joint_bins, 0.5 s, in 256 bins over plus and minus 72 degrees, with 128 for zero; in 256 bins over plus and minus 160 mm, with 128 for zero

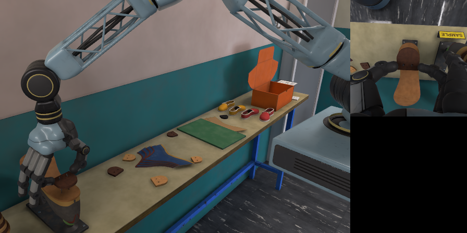R joints -43 52 16 77 -18 55 -33, 558 623 988, 1 -5 -100, -11 99 -5, 46, tips 0 -37 160, 30 96 176, 0 32 161, -30 95 176. Torso joints 591. Camera -156 871 1468, 67 -63 -39, -68 -74 1

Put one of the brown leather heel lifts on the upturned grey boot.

128 129 128 128 128 126 128 52 128 128 128 128 128 128 128 128 128 128 128 128 128
